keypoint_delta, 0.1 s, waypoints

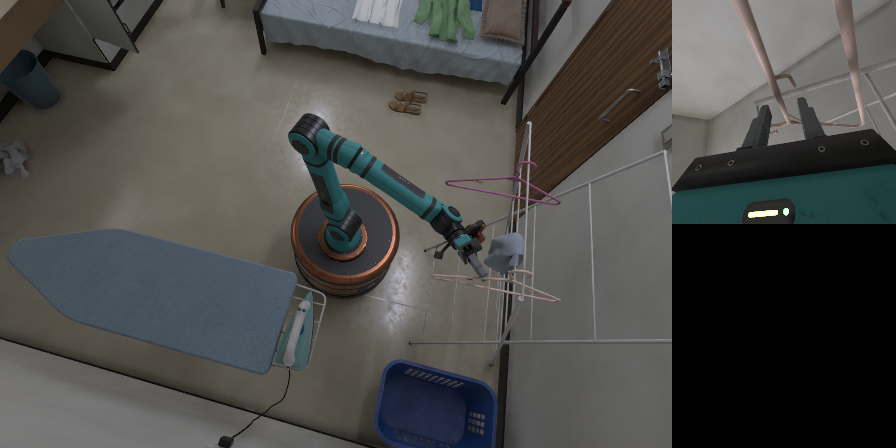R 469 1048 295, 34 -23 -91, 42 91 -7, 37. Camera 2223, 2 92 40, 100 -2 0

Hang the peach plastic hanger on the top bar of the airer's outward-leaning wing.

R493498520500499500500499499
